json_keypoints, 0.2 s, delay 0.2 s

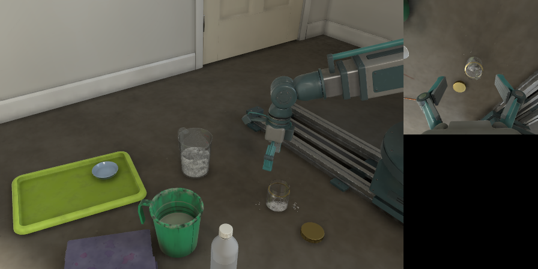R 537 19 177, 3 5 -100, -25 -97 -5, 96. Base. Camera 618 929 869, 12 -82 -56, -99 -15 1
{"arm": {"points": [533.8, 13.8, 296.4, 551.8, 75.2, 179.6, 522.8, -36.6, 173.6]}, "base": [0.0, 0.0, 0.000]}

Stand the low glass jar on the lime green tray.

{"arm": {"points": [491.9, 26.1, 239.5, 502.9, 83.6, 119.9, 481.5, -30.0, 119.2]}, "base": [-0.2, 0.1, 0.000]}
